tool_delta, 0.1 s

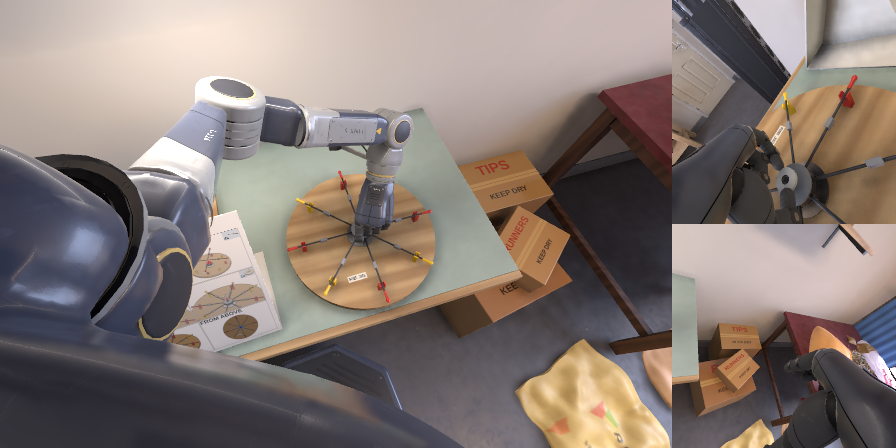R 502 253 63, 0 100 0, 43 0 91, 96, tips 15 -12 123, 21 106 124, 4 106 125, -13 107 122, -28 104 102. L 62 666 343, 0 100 0, 22 0 97, 12, tips 17 -28 107, 18 -65 107, 6 -45 64, -10 -42 58, -22 -41 52. Base. Head 25 62. Camera 1505, 0 88 47, 100 0 0

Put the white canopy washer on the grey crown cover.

R500500500500500500500t500500500 L500500506500500500496t499498499i501504499m500500500r500500500l501501501 B500500500 E499500
